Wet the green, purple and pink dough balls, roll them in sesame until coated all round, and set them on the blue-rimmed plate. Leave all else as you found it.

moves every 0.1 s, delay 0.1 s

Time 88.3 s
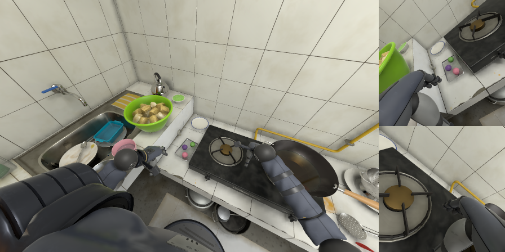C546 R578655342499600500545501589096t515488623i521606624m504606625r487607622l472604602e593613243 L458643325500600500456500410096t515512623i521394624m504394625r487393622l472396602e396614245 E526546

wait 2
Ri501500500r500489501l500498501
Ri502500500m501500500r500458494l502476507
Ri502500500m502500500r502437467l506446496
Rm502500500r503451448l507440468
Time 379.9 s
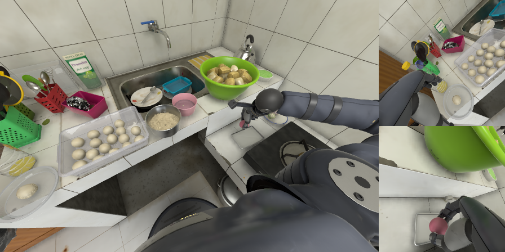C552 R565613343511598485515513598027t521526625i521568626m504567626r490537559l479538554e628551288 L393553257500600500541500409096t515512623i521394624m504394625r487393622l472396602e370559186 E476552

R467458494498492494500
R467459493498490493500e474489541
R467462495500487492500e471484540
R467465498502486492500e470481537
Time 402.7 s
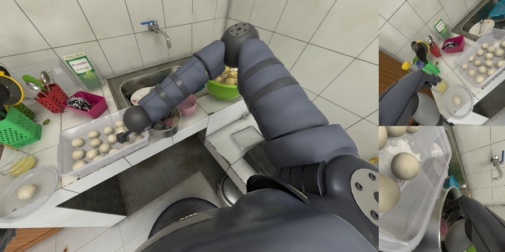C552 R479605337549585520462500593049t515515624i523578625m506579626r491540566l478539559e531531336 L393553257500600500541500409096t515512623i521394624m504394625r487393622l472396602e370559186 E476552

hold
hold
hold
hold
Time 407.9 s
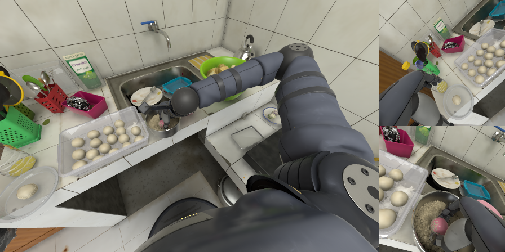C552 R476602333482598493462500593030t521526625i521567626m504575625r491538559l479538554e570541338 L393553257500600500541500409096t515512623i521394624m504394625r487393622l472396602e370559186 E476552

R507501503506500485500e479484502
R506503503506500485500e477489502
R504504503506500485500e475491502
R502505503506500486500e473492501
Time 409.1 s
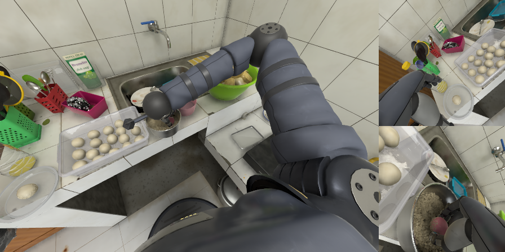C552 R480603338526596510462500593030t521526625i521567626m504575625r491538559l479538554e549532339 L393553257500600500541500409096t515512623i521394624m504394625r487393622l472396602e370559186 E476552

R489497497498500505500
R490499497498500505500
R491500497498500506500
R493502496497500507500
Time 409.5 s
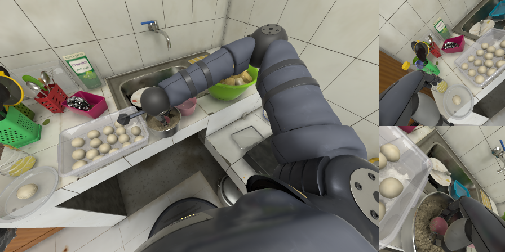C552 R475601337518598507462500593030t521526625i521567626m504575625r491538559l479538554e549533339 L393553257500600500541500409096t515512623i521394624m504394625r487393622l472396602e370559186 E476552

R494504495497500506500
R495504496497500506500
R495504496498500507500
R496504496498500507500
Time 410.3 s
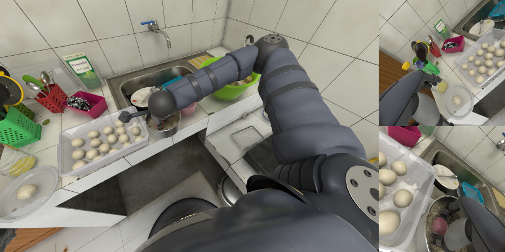C552 R470604334498600499462500593030t521526625i521567626m504575625r491538559l479538554e554538340 L393553257500600500541500409096t515512623i521394624m504394625r487393622l472396602e370559186 E476552

R500500500
hold
hold
hold
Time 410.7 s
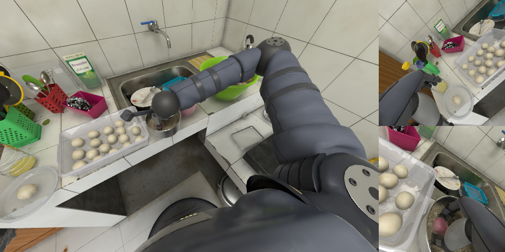C552 R469604333493600498462500593030t521526625i521567626m504575625r491538559l479538554e556539340 L393553257500600500541500409096t515512623i521394624m504394625r487393622l472396602e370559186 E476552

hold
hold
hold
hold
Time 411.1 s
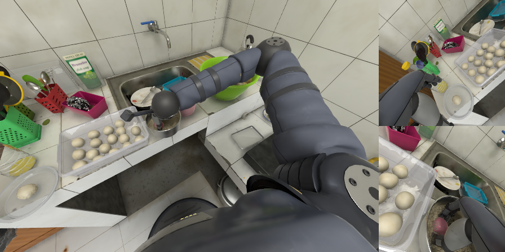C552 R469604333493600498462500593030t521526625i521567626m504575625r491538559l479538554e556539340 L393553257500600500541500409096t515512623i521394624m504394625r487393622l472396602e370559186 E476552

hold
hold
hold
hold
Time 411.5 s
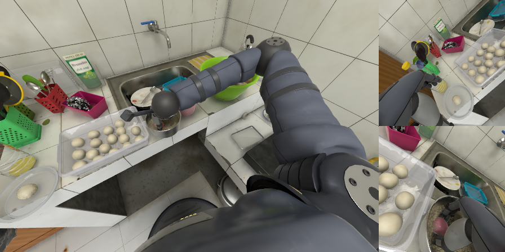C552 R469604333493600498462500593030t521526625i521567626m504575625r491538559l479538554e556539340 L393553257500600500541500409096t515512623i521394624m504394625r487393622l472396602e370559186 E476552

hold
hold
hold
hold
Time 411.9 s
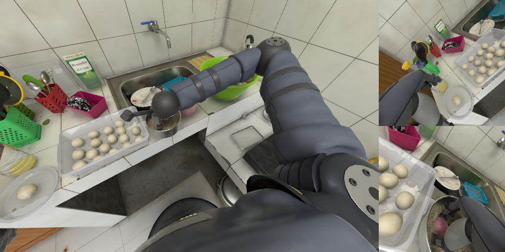C552 R469604333493600498462500593030t521526625i521567626m504575625r491538559l479538554e556539340 L393553257500600500541500409096t515512623i521394624m504394625r487393622l472396602e370559186 E476552

hold
hold
hold
hold
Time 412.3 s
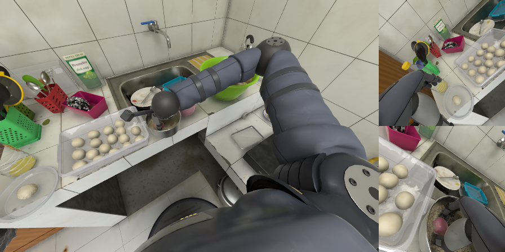C552 R469604333493600498462500593030t521526625i521567626m504575625r491538559l479538554e556539340 L393553257500600500541500409096t515512623i521394624m504394625r487393622l472396602e370559186 E476552

hold
hold
hold
Rt494497500i502503500m502497500r499501504l500501504
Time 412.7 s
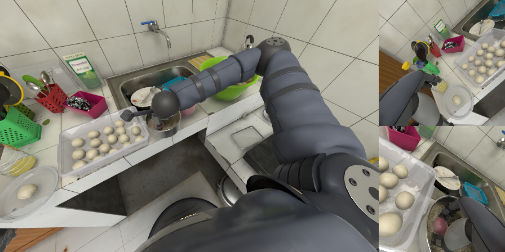C552 R469604333493600498462500593030t521526625i521567626m504575625r491538559l479538554e556539340 L393553257500600500541500409096t515512623i521394624m504394625r487393622l472396602e370559186 E476552

Rt493488499i504513499m502504500r499502507l500501503
R500499500t494487499i503514499m502504500
R501497500t498493500i501509500l501500502
R504490502501500497500t500498500
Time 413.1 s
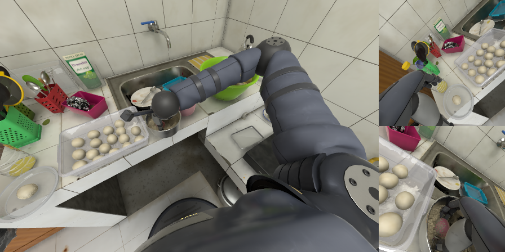C552 R469604333493600498462500593046t515517624i524577625m506577626r490539565l478539557e556539340 L393553257500600500541500409096t515512623i521394624m504394625r487393622l472396602e370559186 E476552

R507484503502500494500t501501500
R509481503503500493500i500499500l500500501
R509483504503500493500i500498500
R505490502502500495500
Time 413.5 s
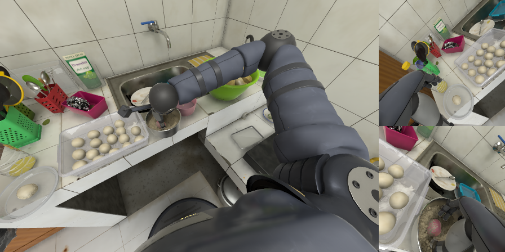C552 R472598334500600500462500593049t515515624i524580626m506578626r490540566l479539559e556534339 L393553257500600500541500409096t515512623i521394624m504394625r487393622l472396602e370559186 E476552

R502497501
hold
R500500500
hold
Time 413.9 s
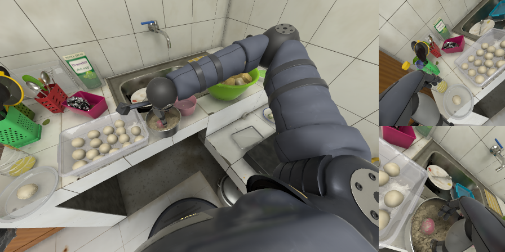C552 R474595335505600502462500593048t515515624i524578626m506578626r490540566l478539559e556532338 L393553257500600500541500409096t515512623i521394624m504394625r487393622l472396602e370559186 E476552

hold
hold
R499500500500504500500
R499500500500509500500
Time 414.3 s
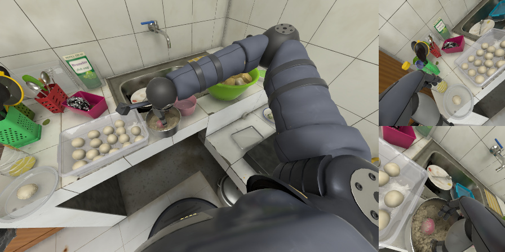C552 R474595335505600502462500593048t515515624i524578626m506578626r490540566l478539559e556532339 L393553257500600500541500409096t515512623i521394624m504394625r487393622l472396602e370559186 E476552

R498500501500514501500e486497500
R497500501500517501500
R497501500500518500500
R498501500500518500500
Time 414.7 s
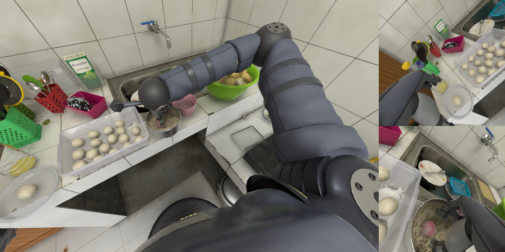C552 R473596335504600501481500598048t515515624i524578626m506578626r490540566l478539559e550532339 L393553257500600500541500409096t515512623i521394624m504394625r487393622l472396602e370559186 E476552

R498501501500518500500
R497503501500518501500e481499498
R497506500500518501500e482495497
R498510500500516500500e482494496
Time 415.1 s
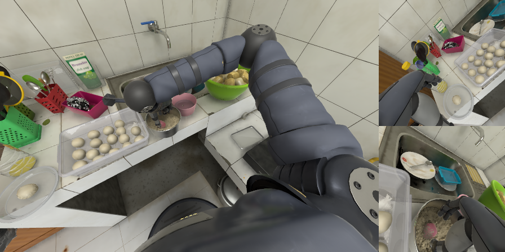C552 R472596335504600500509500600048t515515624i524578626m506578626r490540566l478539559e542532338 L393553257500600500541500409096t515512623i521394624m504394625r487393622l472396602e370560186 E476552

R500518500500509500500e487501498
R501523500
R501517500
hold
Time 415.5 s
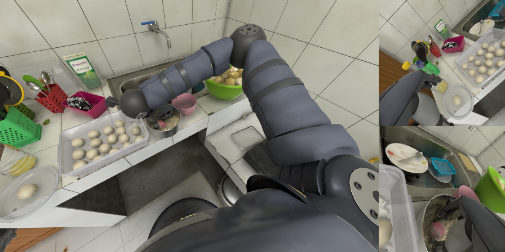C552 R471605332503600499525500597048t515515624i524578626m506578626r490540566l478539559e536534334 L393555253500600500541500409096t515512623i521394624m504394625r487393622l472396602e369561183 E476552

hold
hold
hold
hold
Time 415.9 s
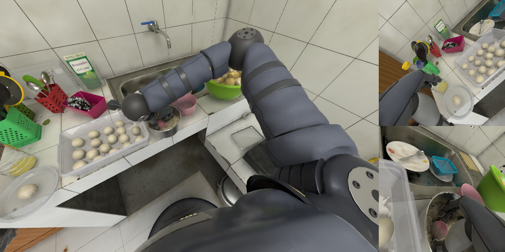C552 R471605335503600499524500597048t515515624i524578626m506578626r490540566l478539559e536534338 L393553257500600500541500409096t515512623i521394624m504394625r487393622l472396602e370560186 E476552

hold
Rt502500501i499500500m499500500r501498500l501499500
Rt506511500i497490500m497490500r500498494l501499495
Rt506511500
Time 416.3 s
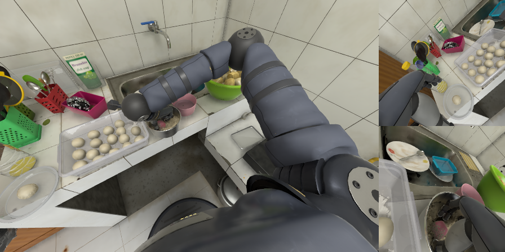C552 R471605335503600499524500597048t515515624i524578626m506578626r490539566l479538559e536534338 L393553257500600500541500409096t515512623i521394624m504394625r487393622l472396602e370560186 E476552

Rt504509500i498490500m499490500r500499494
Rm500494500
hold
hold
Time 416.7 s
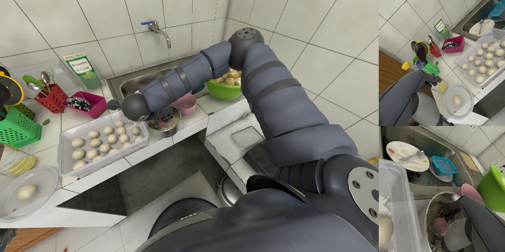C552 R471605335503600499524500597028t521525625i521568626m504567626r490537559l479538554e536534338 L393553257500600500541500409096t515512623i521394624m504394625r487393622l472396602e370560186 E476552

hold
hold
hold
hold
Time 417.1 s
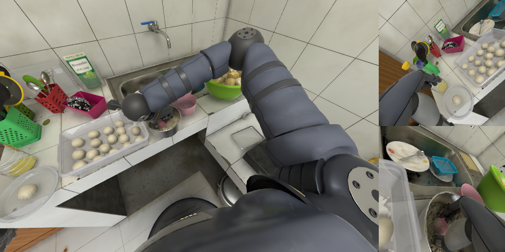C552 R471605335503600499524500597027t521525625i521567626m504565626r490537559l479538554e536534338 L393553257500600500541500409096t515512623i521394624m504394625r487393622l472396602e370560186 E476552

hold
hold
hold
hold
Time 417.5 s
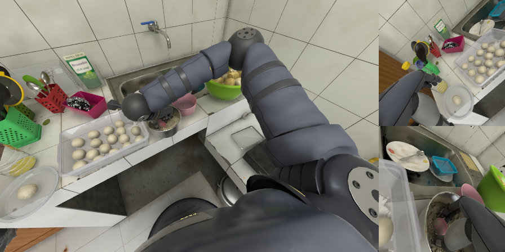C552 R471605335503600499524500597027t521525625i521567626m504565626r490537559l479538554e536534338 L393553257500600500541500409096t515512623i521394624m504394625r487393622l472396602e370560186 E476552

hold
hold
R500499499500496502500
R500497499501492505500
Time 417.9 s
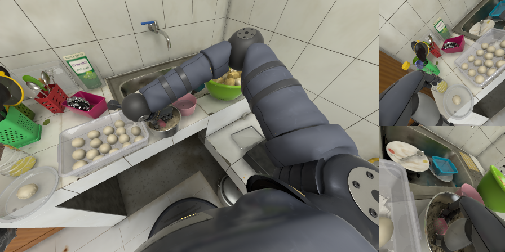C552 R471605335503600499524500597026t521525625i521567626m504565626r490537559l479538554e536534338 L393553257500600500541500409096t515512623i521394624m504394625r487393622l472396602e370560186 E476552

R500495499501489507500
R500495498501486509500
R499496499501484510500
R499498499500484510500
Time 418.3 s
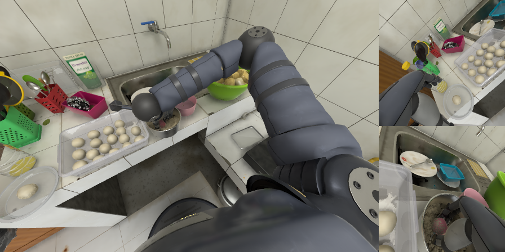C552 R471604335493600500508500600026t521525625i521567626m504565626r490537559l479538554e544533339 L393553257500600500541500409096t515512623i521394624m504394625r487393622l472396602e370560186 E476552

R500500499499484510500e531504500
R500501499499484510500
R500502499498484510500
R500503500498485509500
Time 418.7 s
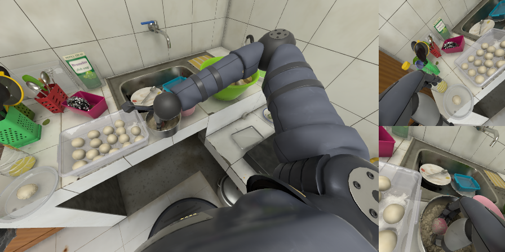C552 R470603334479598496483500598026t521525625i521567626m504565626r490537559l479538554e558535339 L393553257500600500541500409096t515512623i521394624m504394625r487393622l472396602e370559186 E476552

R500504500498487508500
R500504500498490506500
R500502500498495503500
hold
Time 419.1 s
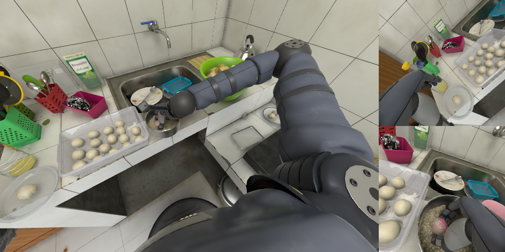C552 R469605334469594488464500593026t521525625i521567626m504565626r490537559l479538554e569540338 L393553257500600500541500409096t515512623i521394624m504394625r487393622l472396602e370559186 E476552

hold
hold
hold
hold
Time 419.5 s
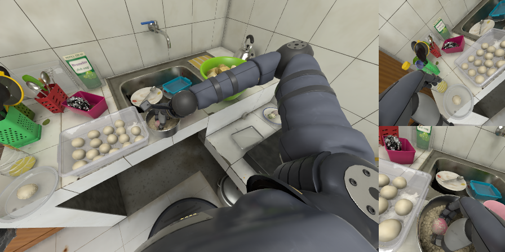C552 R469605334468594487463500593026t521525625i521567626m504565626r490537559l479538554e570541338 L393553257500600500541500409096t515512623i521394624m504394625r487393622l472396602e370559186 E476552

hold
hold
hold
hold
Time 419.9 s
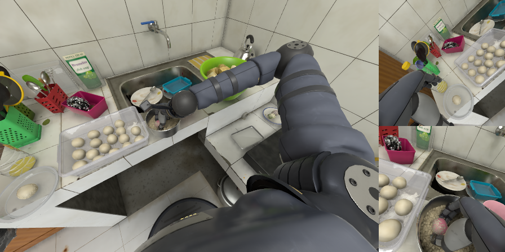C552 R469605334468594487463500593026t521525625i521567626m504565626r490537559l479538554e570541338 L393553257500600500541500409096t515512623i521394624m504394625r487393622l472396602e370559186 E476552

hold
hold
hold
hold
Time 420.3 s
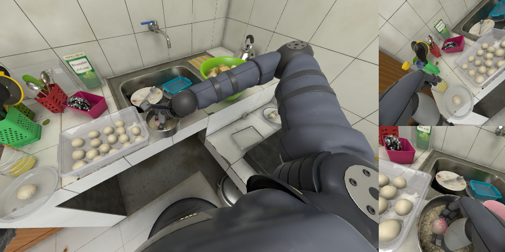C552 R469605334468594487463500593026t521525625i521567626m504565626r490537559l479538554e570541338 L393553257500600500541500409096t515512623i521394624m504394625r487393622l472396602e370559186 E476552

hold
hold
hold
hold
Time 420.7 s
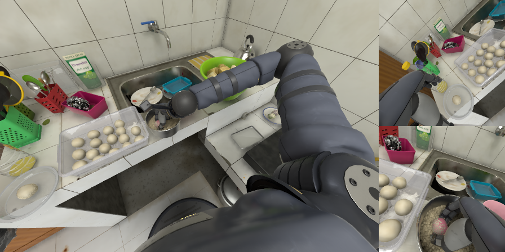C552 R469605334468594487463500593026t521525625i521567626m504565626r490537559l479538554e570541338 L393553257500600500541500409096t515512623i521394624m504394625r487393622l472396602e370559186 E476552

hold
hold
Rm500509500
hold
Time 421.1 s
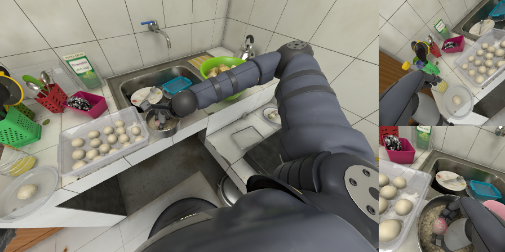C552 R469605334468594487463500593026t521525625i521567626m504565626r490537559l479538554e570541338 L393553257500600500541500409096t515512623i521394624m504394625r487393622l472396602e370559186 E476552

Rm500508500
hold
hold
hold
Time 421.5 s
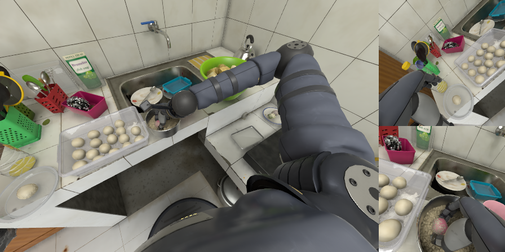C552 R469605334468594487463500593030t521526625i521567626m504574626r490537559l479538554e570541338 L393553257500600500541500409096t515512623i521394624m504394625r487393622l472396602e370559186 E476552

hold
hold
hold
hold
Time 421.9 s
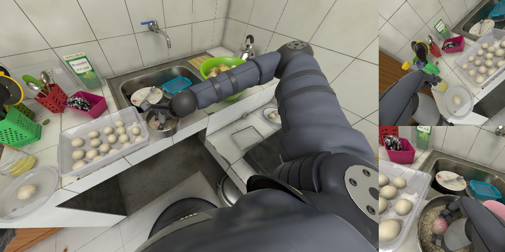C552 R469605334468594487463500593030t521526625i521567626m504574626r490537559l479538554e570541338 L393553257500600500541500409096t515512623i521394624m504394625r487393622l472396602e370559186 E476552

hold
hold
R500500499
R502498497501500499500
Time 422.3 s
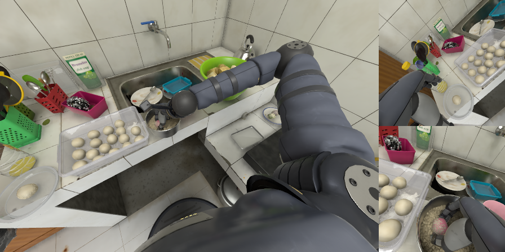C552 R469605334468594487463500593030t521526625i521567626m504574626r490537559l479538554e570541338 L393553257500600500541500409096t515512623i521394624m504394625r487393622l472396602e370559186 E476552

R504496496501500498500
R506494496501500497500
R508494497502500496500
R509496499503500494500
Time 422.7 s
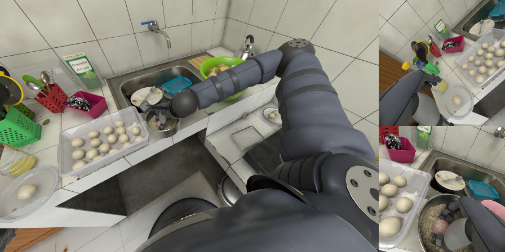C552 R471603333471595488463500593030t521526625i521567626m504575626r490537559l479538554e570539338 L393553257500600500541500409096t515512623i521394624m504394625r487393622l472396602e370559186 E476552

R510497500503500492500e496487499
R510498501504500490500e492485499
R509499503505500488500e488485500
R508500504505500486500
